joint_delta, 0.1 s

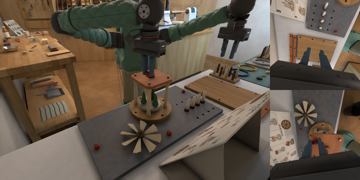R joints 115 32 -101 79 -71 95 -80, 890 -158 1059, 1 0 -100, -80 -60 -1, 20. L joints 124 43 -110 92 114 -93 -24, 815 253 1070, 0 0 -100, -93 -35 0, 31. Torso joints 471. Camera 1395 -320 1287, -85 18 -50, 22 98 -2

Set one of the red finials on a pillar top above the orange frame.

R498498502507503499516480 L500499500499500500500500
